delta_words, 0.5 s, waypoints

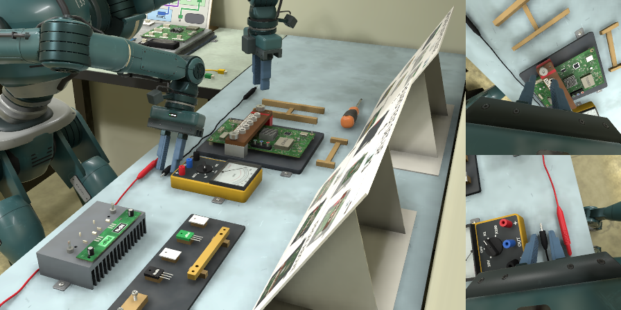R -138 597 1116, -19 86 -46, -92 0 38, 22. L 66 489 1334, 0 100 0, 40 0 -92, 30. Base. Camera 1413, 0 46 89, 100 0 0

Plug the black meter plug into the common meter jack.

R up 2 close 22 L tipaway 0 B500500500
